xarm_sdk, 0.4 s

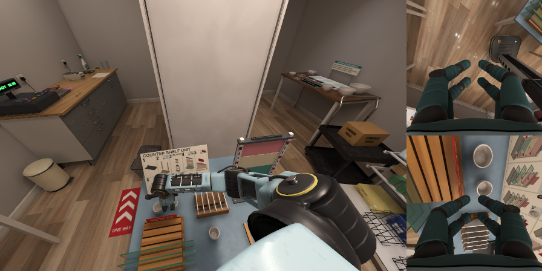R 471 -124 906, 10 -6 -99, 85 -51 12, 12, tips 19 -14 131, 19 14 131, -19 14 131, -19 -14 131. L 205 501 1225, 0 0 -100, 0 -100 0, 12, tips 19 15 131, 19 -14 131, -19 -14 131, -19 14 131. Base. Head -40 40. Camera 117 -53 1628, 59 -49 -64, -64 -77 0
right.set_servo_cartesian([471.3, -124.2, 906.1, 173.2, 0.2, 59.3])
right.set_gripper_position(94)
right.move_thumb(18.8, -14.2, 131.0)
right.move_index(18.6, 14.3, 130.8)
right.move_middle(-18.6, 14.1, 131.1)
right.move_ring(-18.6, -14.0, 130.9)
left.set_servo_cartesian([204.7, 500.7, 1224.7, 179.9, 0.2, 0.2])
left.set_gripper_position(93)
left.move_thumb(18.6, 14.5, 131.2)
left.move_index(18.6, -13.9, 131.1)
left.move_middle(-18.6, -13.9, 131.1)
left.move_ring(-18.6, 14.2, 131.1)
base.move(0.0, 0.0, 0.0)
head.move(-40.0, 40.0)

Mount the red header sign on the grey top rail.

right.set_servo_cartesian([474.4, -58.5, 853.5, 171.9, 0.1, 59.2])
right.set_gripper_position(96)
right.move_thumb(18.7, -14.5, 130.9)
right.move_index(18.6, 14.1, 130.8)
right.move_middle(-18.6, 14.7, 131.1)
right.move_ring(-18.6, -14.7, 130.9)
left.set_servo_cartesian([204.6, 501.0, 1224.6, 179.8, 0.2, 0.2])
left.set_gripper_position(96)
left.move_thumb(18.6, 14.7, 131.3)
left.move_index(18.6, -13.9, 131.2)
left.move_middle(-18.6, -13.9, 131.2)
left.move_ring(-18.6, 14.6, 131.2)
